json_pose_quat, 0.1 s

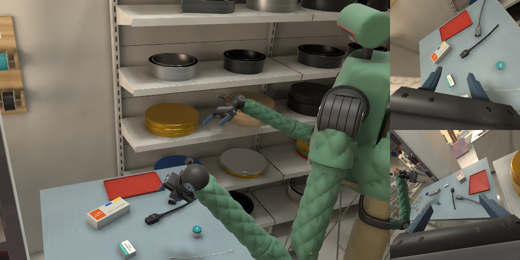R 674 -121 274, 25 92 -30, 87 -35 -35, 110. L 565 489 266, 63 -29 -72, -77 -32 -55, 60. Camera 2 1454 1094, 39 -80 -45, -89 -46 5
{"right": {"position": [0.674, -0.121, 0.274], "rotation": [0.441, -0.720, -0.363, -0.393], "gripper": 0.110}, "left": {"position": [0.565, 0.489, 0.266], "rotation": [0.091, -0.726, 0.578, -0.361], "gripper": 0.060}}

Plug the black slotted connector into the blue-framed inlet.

{"right": {"position": [0.674, -0.121, 0.275], "rotation": [0.441, -0.720, -0.363, -0.394]}, "left": {"position": [0.596, 0.456, 0.232], "rotation": [0.091, -0.699, 0.658, -0.266]}}
